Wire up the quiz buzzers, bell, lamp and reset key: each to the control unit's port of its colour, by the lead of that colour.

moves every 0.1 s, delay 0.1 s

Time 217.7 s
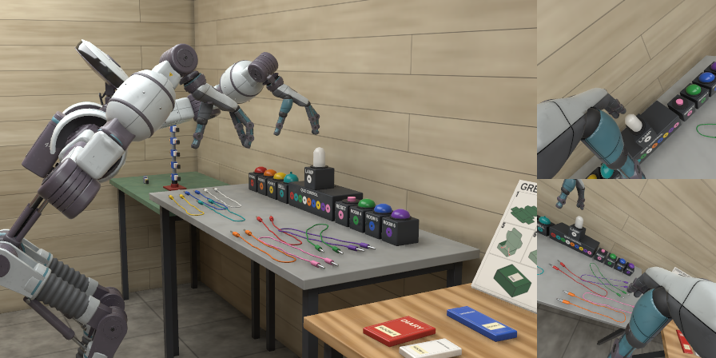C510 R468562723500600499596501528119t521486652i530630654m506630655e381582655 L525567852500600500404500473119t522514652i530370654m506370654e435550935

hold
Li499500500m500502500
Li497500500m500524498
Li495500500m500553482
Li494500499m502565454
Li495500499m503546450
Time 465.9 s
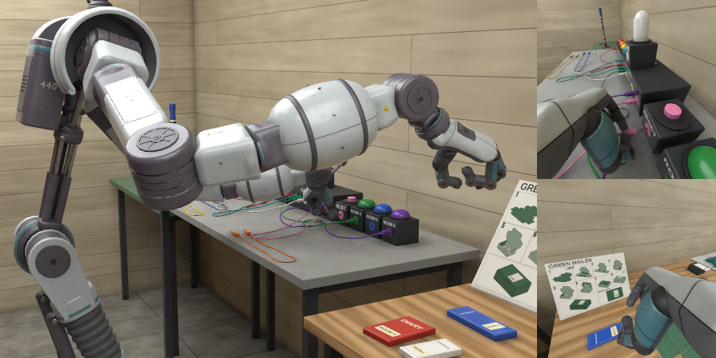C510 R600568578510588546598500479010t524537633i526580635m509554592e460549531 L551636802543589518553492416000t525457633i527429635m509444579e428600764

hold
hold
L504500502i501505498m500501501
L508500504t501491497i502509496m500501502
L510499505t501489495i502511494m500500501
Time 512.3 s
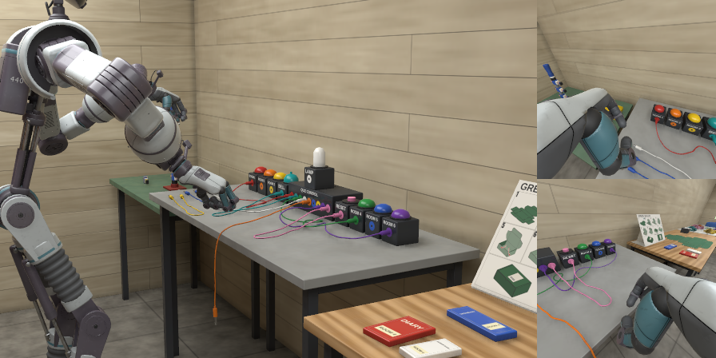C510 R463619761524589540586500448010t524536633i526580635m509555593e413522654 L409567940544588483462501407010t525463633i526420635m509445593e277582937

B499530501
B500527501
B500523500
B500520500
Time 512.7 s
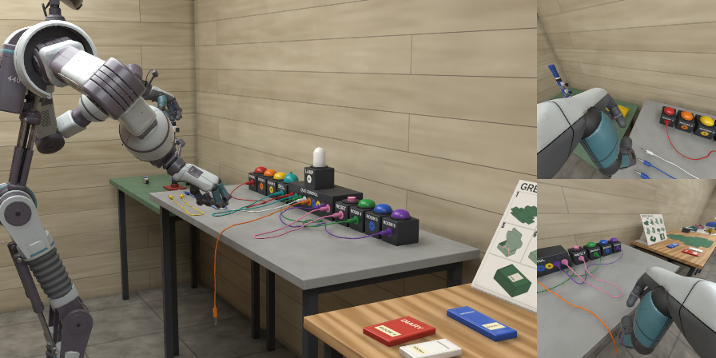C510 R457619772524589540586500448010t524536633i526580635m509555593e408522664 L403567951544588483462501407010t525463633i526420635m509445593e271582947

B499515500
B499511500
B500506500
hold
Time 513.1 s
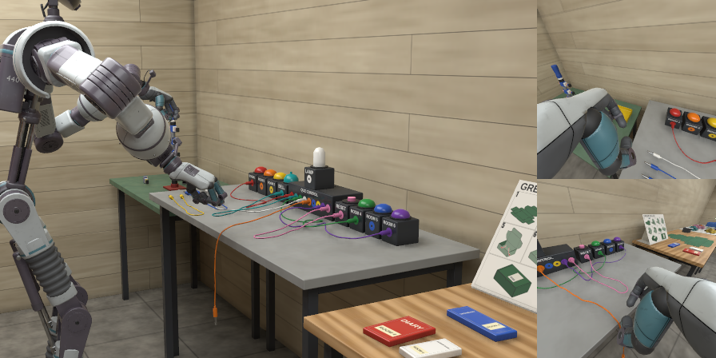C510 R454619777524589540586500448010t524536633i526580635m509555593e405522668 L400567956544588483462500407010t525463633i526420635m509445593e269582951

hold
hold
hold
hold
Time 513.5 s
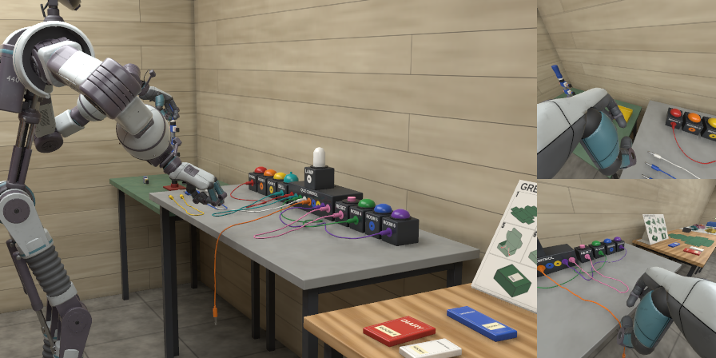C510 R454619777524589540586500448010t524536633i526580635m509555593e405522668 L400567956544588483462501407010t525463633i526420635m509445593e268582951

hold
hold
hold
Re496504498
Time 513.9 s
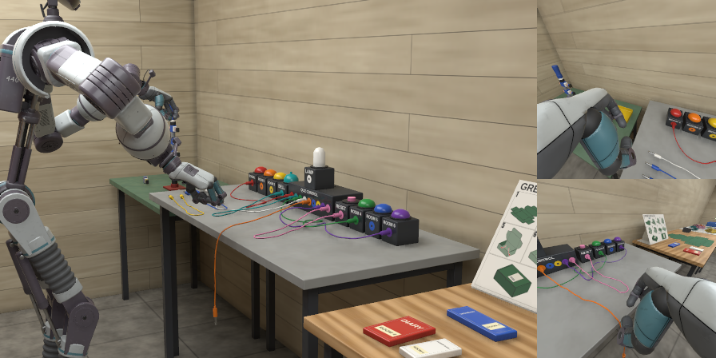C510 R454619777524589540586500448010t524536633i526580635m509555593e405522668 L400567956544588483462501407010t525463633i526420635m509445593e268582952

hold
Re494507498
hold
Re495505498
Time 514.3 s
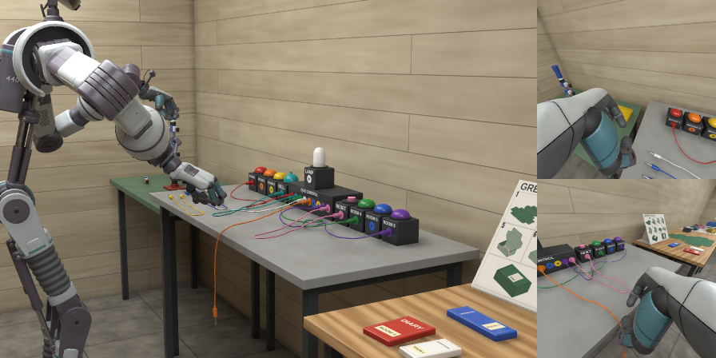C510 R454619778524589540586500448010t524536633i526580635m509555593e404524668 L400567956544588483462501407010t525463633i526420635m509445593e268582951

Re495505498
R500501499e494505497
Re493507497
hold
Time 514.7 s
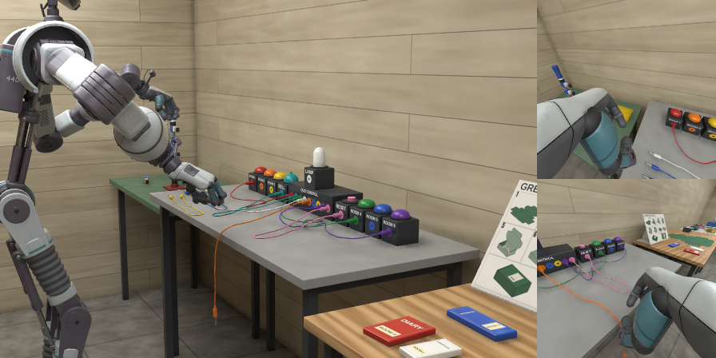C510 R454619777524589540586500449010t524536633i526580635m509555593e402526667 L400567956544588483462501407010t525463633i526420635m509445593e268582951

Re493507497
Re491510497
R500500499e488512496
Re489512498
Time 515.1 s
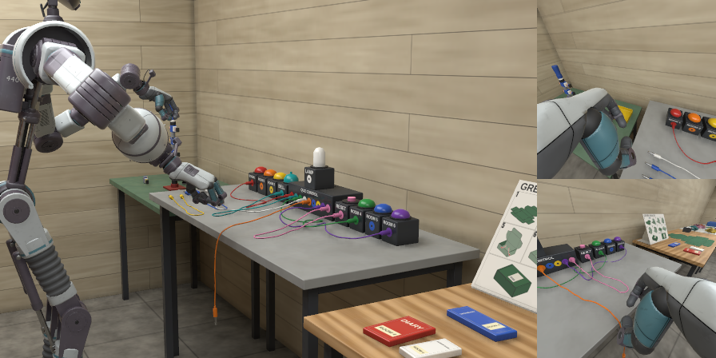C510 R454619778524589540586500449010t524536633i526580635m509555593e397530665 L400567956544588483462500407010t525463633i526420635m509445593e268582952

Re488513498
R500500500e486515497
Re484518498
Re481520497
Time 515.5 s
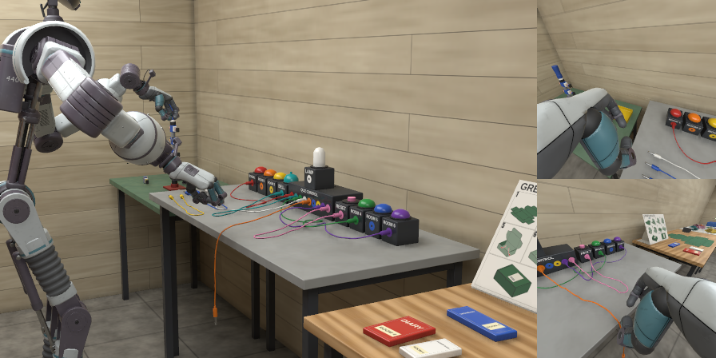C510 R454619778524589540586500449010t524536633i526580635m509555593e393534664 L400567956544588483462501407010t525463633i526420635m509445593e268582951

Re479523498
Re477525499
R500500499e480520499
hold
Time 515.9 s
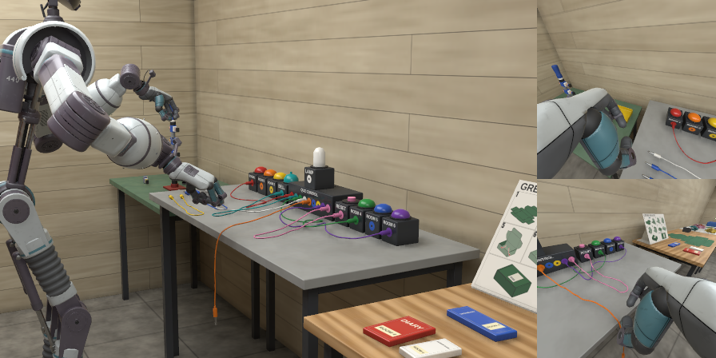C510 R454619778524589540586500449010t524536633i526580635m509555593e383545663 L400567956544588483462501407010t525463633i526420635m509445593e268581951

hold
hold
hold
hold
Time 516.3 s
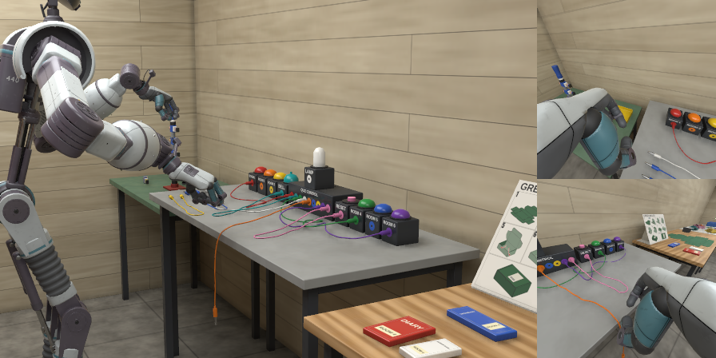C510 R454619777524589540586500449010t524536633i526580635m509555593e382545663 L400567956544588483462501407010t525463633i526420635m509445593e268582952

R504502503498504502500t500499500i500501500
R509506506496507504500
R515510510494510506500e501560530
R518513512493512507500e500572542
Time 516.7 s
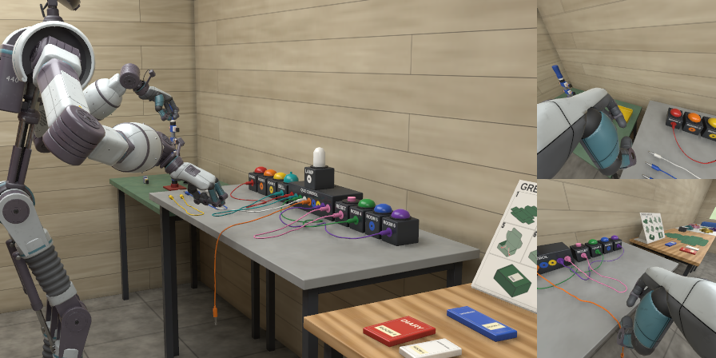C510 R456620778524590537583501444011t524536633i526580635m509555593e383553666 L400567956544588483462501407010t525463633i526420635m509445593e268582952

R519520514492514509500e506571551
R519526514492513509500e513557552
R513532511495509507500e509537537
R505535505e499521519
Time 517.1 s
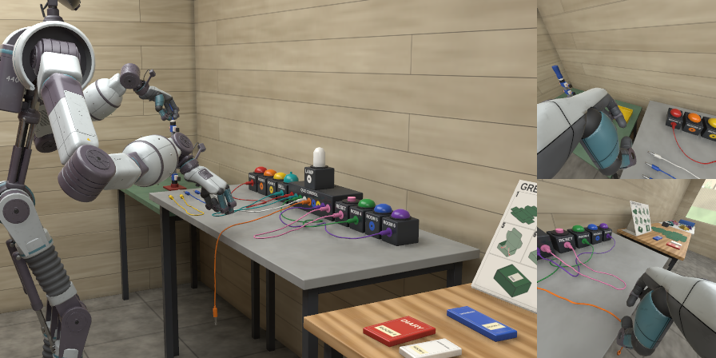C510 R464628783518596523572503430012t524536633i526581635m509555593e385579685 L400567956544588483462501407010t525463633i526420635m509445593e269581952

R500528500499501500500e495510507
R499520499e495505503
R499517499
R500515500
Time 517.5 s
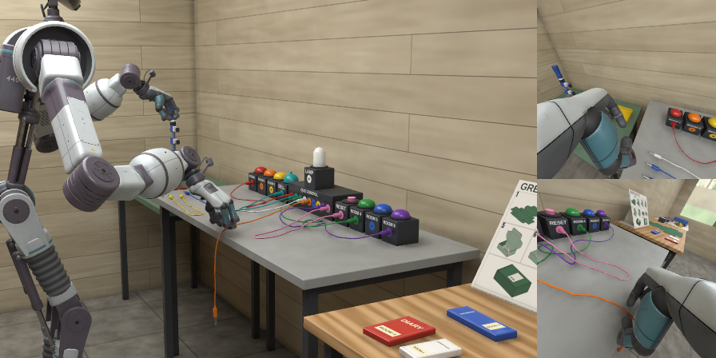C510 R465640784516597520569503428012t524536633i526581635m509555593e384586691 L400567956544588483462501407010t525463633i526420635m509445593e268582952

R500510500
hold
Rt500503501i500498501
Rt500505501i500496501
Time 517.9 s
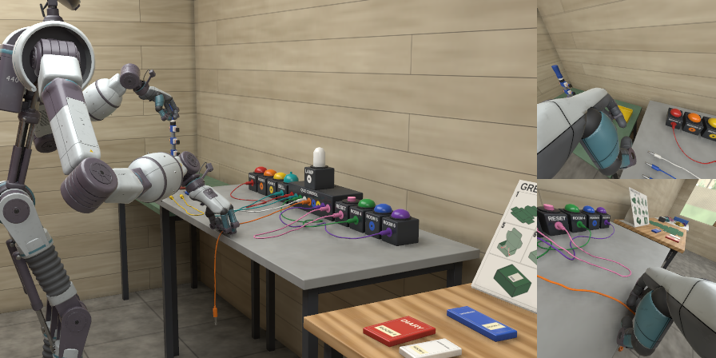C510 R465643784517597520569503428011t524536633i526580635m509555593e383586691 L400567956544588483462501407010t525463633i526420635m509445593e268582951

Rt500504500
Rt500503500i501495500
Ri501495500
Rt500502500
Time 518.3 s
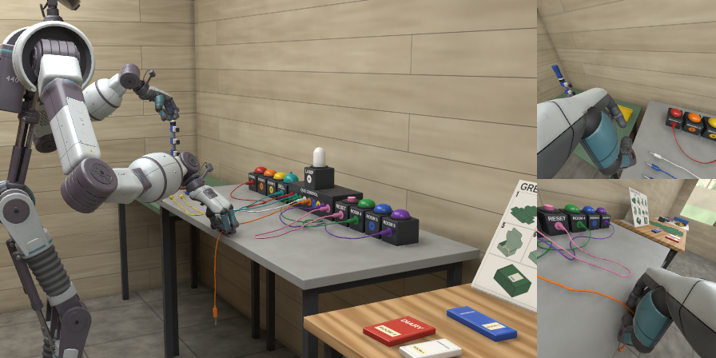C510 R465643784517597520569503428005t524540633i527576635m509555593e383586691 L400567956544588483462501407010t525463633i526420635m509445593e268582951

Rt499503500i500496500
Ri500496501
Rt499503501i500496501
Rt500503501i500496501
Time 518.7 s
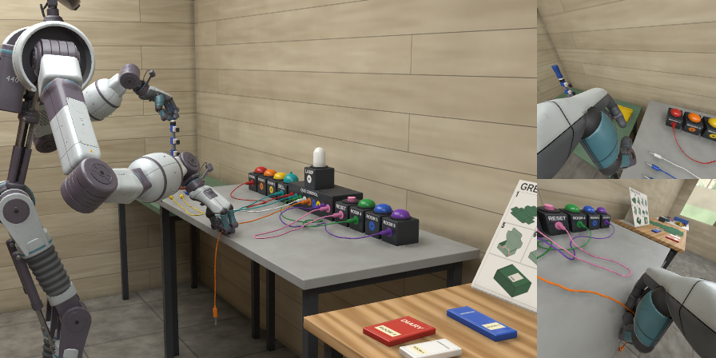C510 R465643784517597520569503428000t524543633i527570635m509555593e383586691 L400567956544588483462501407010t525463633i526420635m509445593e268582951

Rt500504500i500495500
Rt500504500i501495499
R500503500t500504500i501495499
Rt500499500i500499500
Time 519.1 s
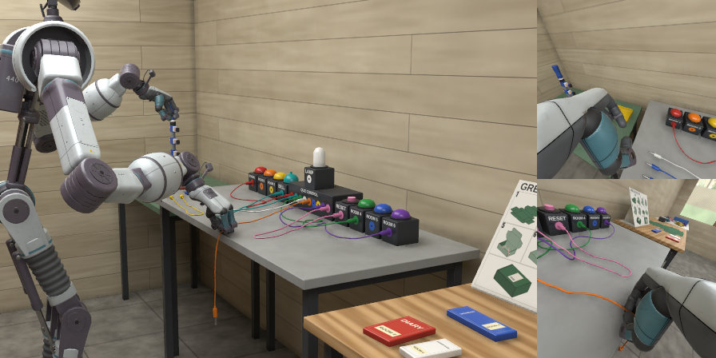C510 R465643784517596520569503428000t524546633i528565635m509555593e383587691 L400567956544588483462501407010t525463633i526420635m509445593e268582951

Rt501505498i501495497m500499498
Rt501511495i502490494m500499496
Rt502515493i503486492
Rm500500496
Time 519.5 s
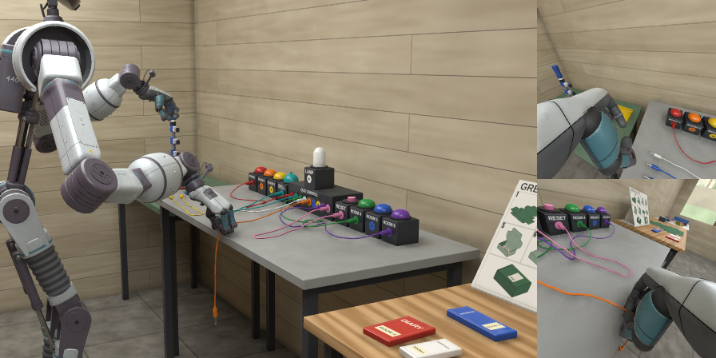C510 R465643784517597520569503428000t525547632i529563634m509554590e383587691 L400567956544588483462501407010t525463633i526420635m509445593e268582951

R500499499t501514494m500500496
R500494500m500500496
R501488501i503487492m500500496
R502481502500499500500t501511495i502490494m500500496
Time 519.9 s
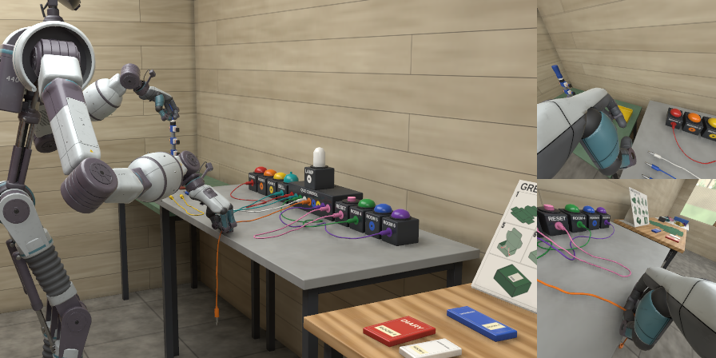C510 R465642784517597520569503428000t525549632i528563635m509554585e383586691 L400567956544588483462501407010t525463633i526420635m509445593e268582951

R503476503500498500500t500507497i501493496m500500496e510491497
R504471504500497500500t500506498i501494497m500500496e513490497
R505470505500496500500m500501497e513491498
R504471505500496501500e512492499
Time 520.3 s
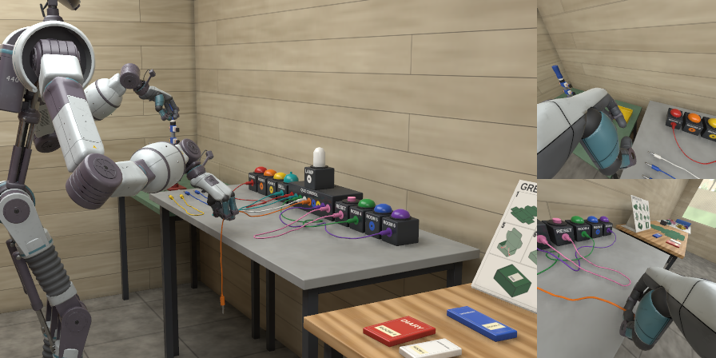C510 R466630786516597521572503430000t524548632i528563635m509554579e388583690 L400567956544588483462500407010t525463633i526420635m509445593e268582952

R505469505500497500500m500501499e513491500
R504469505500497500500
R503472505500497501500
R503475504500497501500
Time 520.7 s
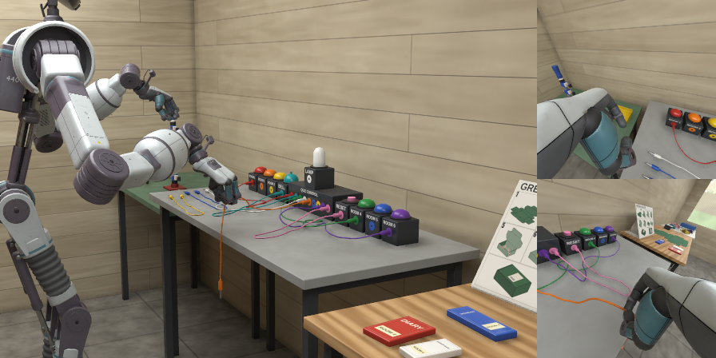C510 R468618788515597521575503434000t524548632i528563635m509555578e393580690 L400567956544588483462501407010t525463633i526420635m509445593e268582951

R503482503500498500500
hold
hold
hold
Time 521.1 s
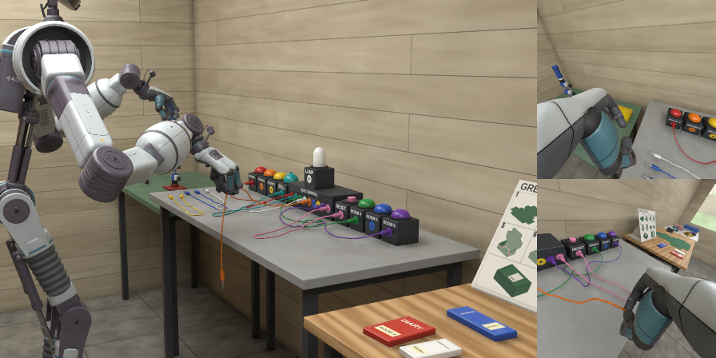C510 R468613789514597522576503435000t524548632i528563635m509555578e395579690 L400567956544588483462501407010t525463633i526420635m509445593e268582951

hold
hold
hold
hold
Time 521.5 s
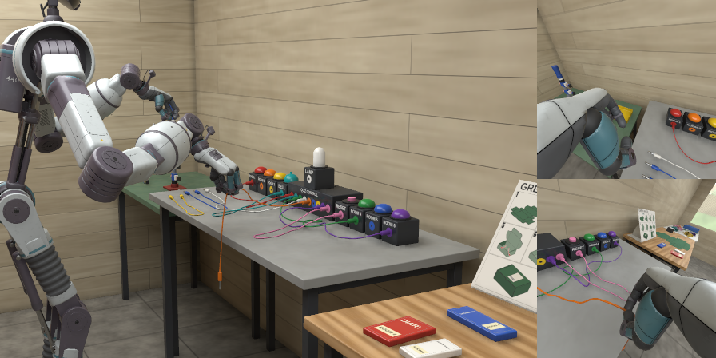C510 R468613789514597522576503435000t524548632i528563635m509555578e394579690 L400567956544588483462501407010t525463633i526420635m509445593e268582951

hold
hold
hold
R503488504
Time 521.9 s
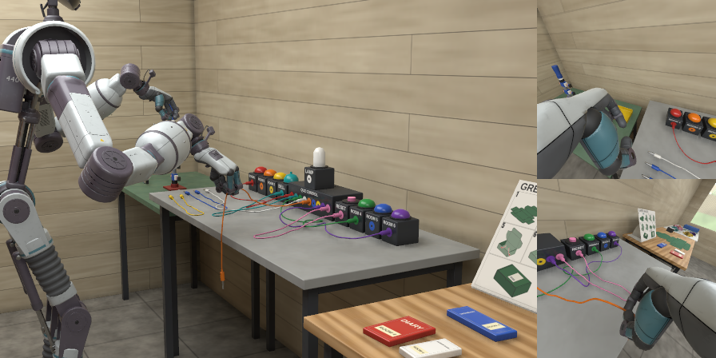C510 R468613789514597522576503435000t524548632i528563635m509555578e394579690 L400567956544588483462501407010t525463633i526420635m509445593e268582951

R505476508500499500500e514497507
R508467511t501507497i502493496e520496511
R508465512500498500500t501506497e521498514
R509464514i501493496e523500518
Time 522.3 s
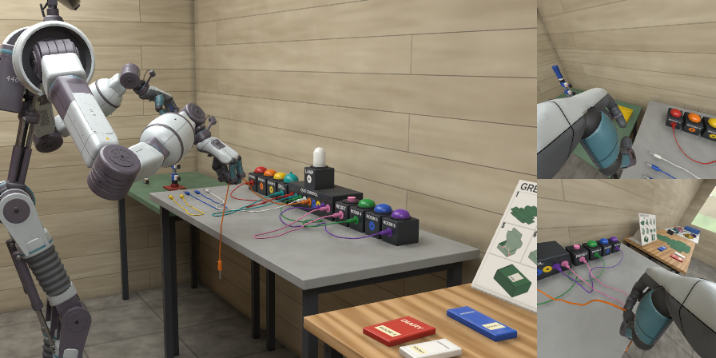C510 R471601793514596522577503436000t525548633i530563635m509555578e401578695 L400567956544588483462501407010t525463633i526420635m509445593e268581951

R509464515500498501500
R510466516
R510470516500499500500
R510475515500499500500e522497520
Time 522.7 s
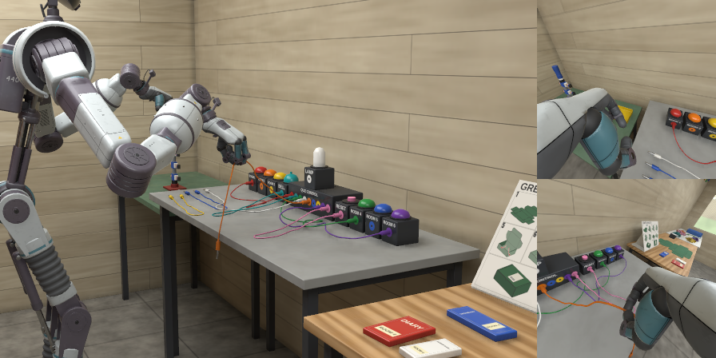C510 R474589798513597522578504437000t525548633i529563635m509555578e409578701 L400567956544588483462501407010t525463633i526420635m509445593e268582952

R509478515e525485512
R509480515500499500500e529473505
R509480515t501507497e529468502
R509481516500498500500t501509496i501491495e527469504
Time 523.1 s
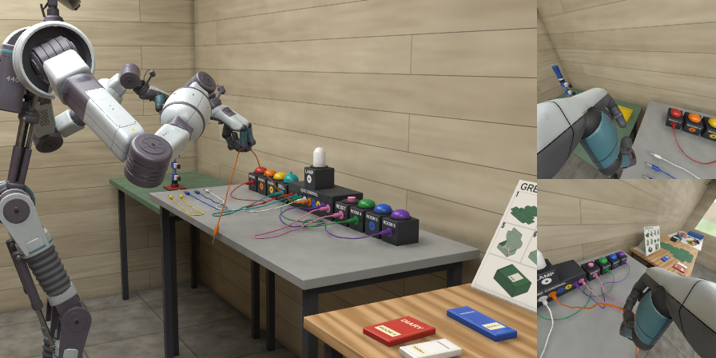C510 R479579805513597522579503438000t525548633i529563635m509555578e422569708 L400567956544588483462501407010t525463633i526420635m509445593e268582952

R509481516t501510495i501490494e525471506
R509482517t501511494i502489493e524473508
R509483518501499500500t501511495e523475510
R509484520t500508496i498492495e522477512
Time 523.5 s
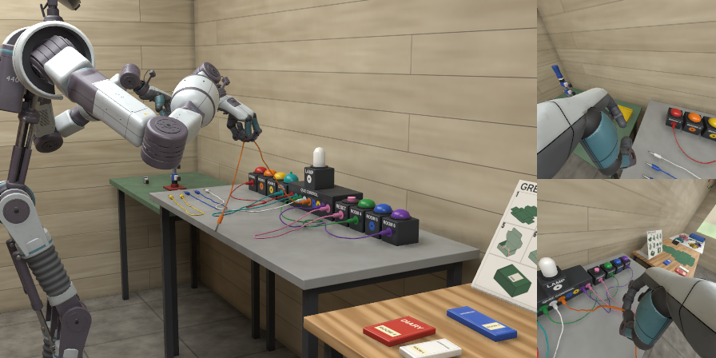C510 R483571812513597522580503439000t525549632i531563635m509555578e433558711 L400567956544588483462501407010t525463633i526420635m509445593e268582952

R508487522t501510496i500490494e520479515
R507490525t501509496i501491494e520481519
R505492528500499500500t501510496i502490494e519483522
R504498530t502511495i503489493e518487524
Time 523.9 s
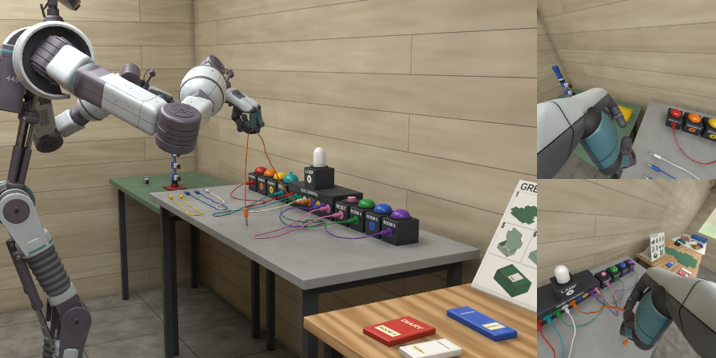C510 R485567822513597522580503440000t524549632i528563635m509555578e441550719 L400567956543588483462501407010t525463633i526420635m509445593e268582952

R503498532t502513494i503487492e516489525
R502502531t502514493i503486491e514492525
R501503531t502513494i503487492e513494526
R500506530t501510495i502489493e511497526
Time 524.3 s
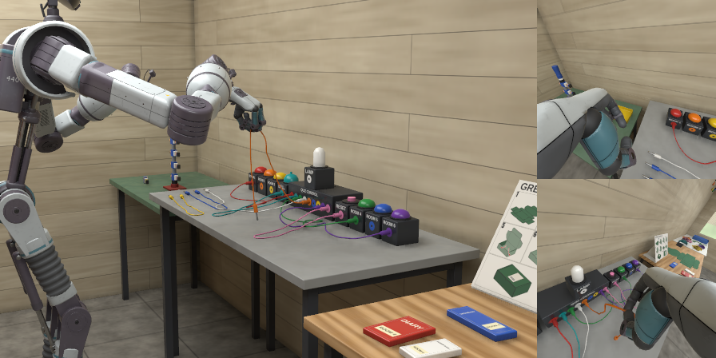C510 R486568835513597522580503440000t524549633i528563635m509555578e447546730 L400567956544588483462501407010t525463633i526420635m509445593e268582952

R499508530t501507497i502492495m500501499e509500526
R497513532501500500500t501506498i501493496e507504528
R495519535501501500500e506505531
R492524536t500507497i500492495m500500501e509496530
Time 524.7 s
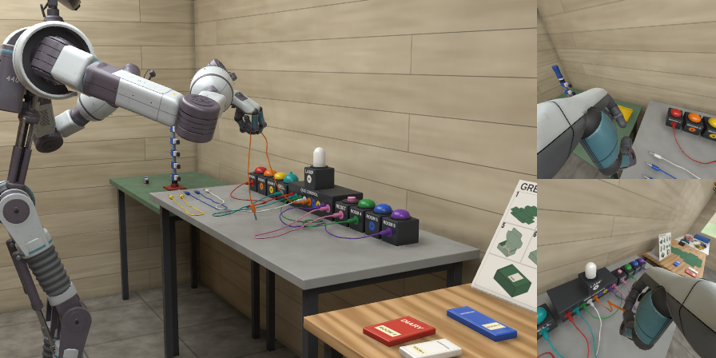C510 R485573848513597523580504440000t524548633i528563635m509556578e451547742 L400567956543588483462501407010t525463633i526420635m509445593e268582952

R491525536500501500500t501506497i501493496e512483528
R491528534t501508496i502492495e512479527
R491528533500501500500t501509496i502490494e507491529
R490530531t501511495i502489493e501508530
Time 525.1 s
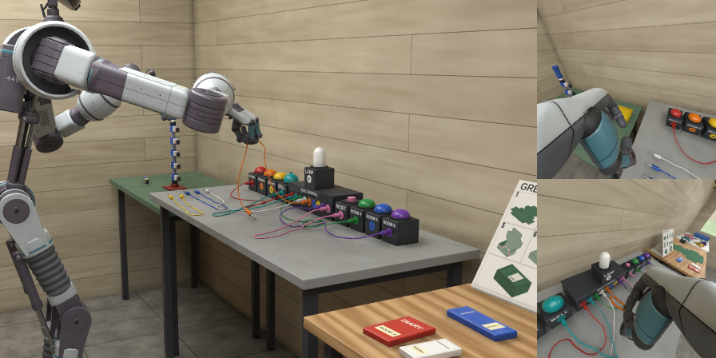C510 R482584863513597522579503439000t525549633i530563635m509556579e455541755 L400567956544588483462501407010t525463633i526420635m509445593e268581952

R490531530t501510495i501490493e498517530
R492531529501501500500t500508497i500492495e496517528
R492532528t501506497i502493496e495517526
R492532525t501507497i502492495e494516524
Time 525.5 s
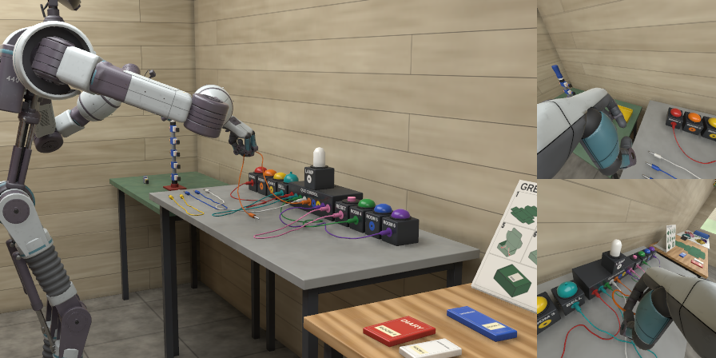C510 R478597875513597522578504438000t524549633i528563635m509556579e453548767 L400567956544588483462501407010t525463633i526420635m509445593e269582952

R493533523t501508496i502491494
R495532522t501510495i501489493
R494534521t501511494i500488492
R494535520t501513494i500487492e492515520
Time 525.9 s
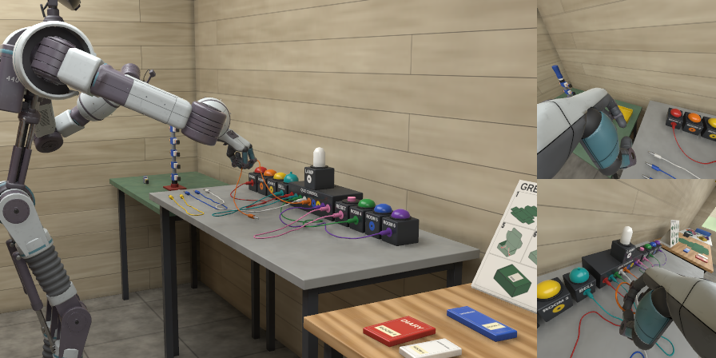C510 R475612884513597522578504438000t525549632i529563635m509556579e450556776 L400567956544588483462501407010t525463633i526420635m509445593e268582952

R495534520t502514493i503486491e492513520
R495534520i503486491e490514521
R494534519e489515520
R495529516e490512518
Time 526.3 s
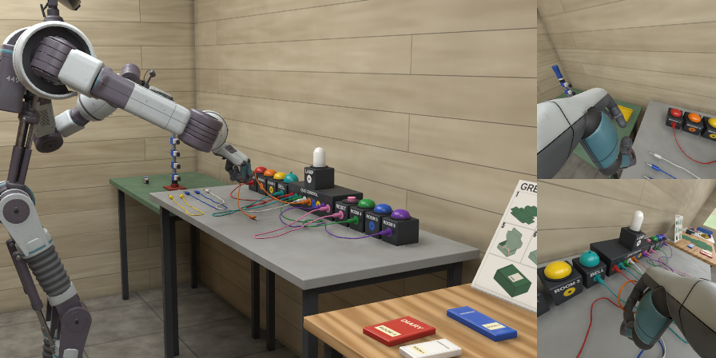C510 R473626893513597522578504438000t524549632i528563635m509556579e446561785 L400567956544588483462501407010t525463633i526420635m509445593e268581952

R496524513e492510514
R498512508
R499505503t502512494i503487492
Rt501508496i502491494m500500499
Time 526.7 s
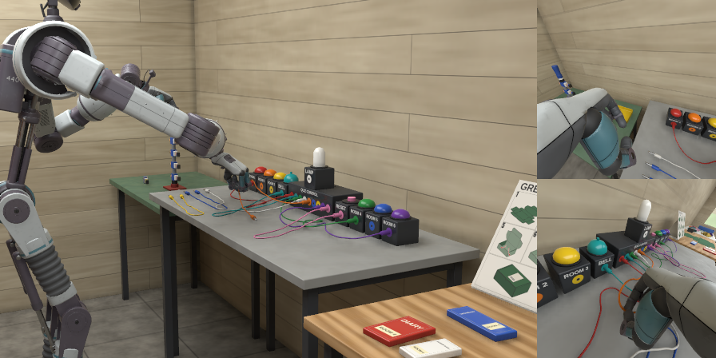C510 R472632897513597522578504438000t524549632i528563635m509556579e444564789 L400567956544588483462501407010t525463633i526420635m509445593e268582951

Rt501506498i502493496
hold
Ri501493496
R500504500t500504497i499495496m500499502
